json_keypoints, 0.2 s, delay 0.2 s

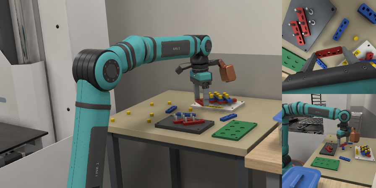R 758 97 74, 0 0 -100, 45 89 0, 82. Camera -495 -1001 549, 63 74 -25, 74 -66 -8
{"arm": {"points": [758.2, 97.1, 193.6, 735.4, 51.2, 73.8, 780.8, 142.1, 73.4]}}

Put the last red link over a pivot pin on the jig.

{"arm": {"points": [697.5, 111.7, 200.0, 711.4, 68.0, 80.0, 682.5, 154.8, 79.9]}}
